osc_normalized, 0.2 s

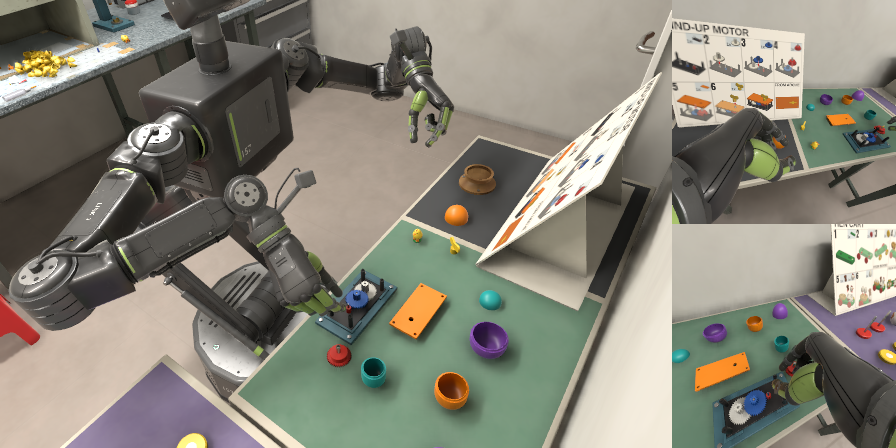R 449 -284 80, 45 34 -83, 61 -79 0, 7, tips 15 32 124, 16 62 125, 7 44 72, -10 40 63, -21 38 57. L 441 120 153, -4 -68 -73, -100 7 -1, 8, tips 15 -31 124, 15 -64 126, 6 -44 74, -10 -40 66, -22 -39 60. Camera 709 -695 683, -39 64 -67, 88 47 -6

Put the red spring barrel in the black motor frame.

[-0.035, -0.292, -0.021, 0.075, -0.091, 0.139, 0.85, 0.000, 0.000, 0.000, 0.000, 0.007, 0.000, -0.006, -0.001, 0.009, 0.000, 0.000, 0.000, 0.000, 0.000, 0.000, -0.005, -0.006, 0.003, 0.000, 0.000, 0.000, 0.82, 0.000, 0.000, 0.000, 0.000, 0.000, 0.000, 0.000, 0.000, 0.000, 0.000, 0.000, 0.000, 0.000, 0.000, 0.000]
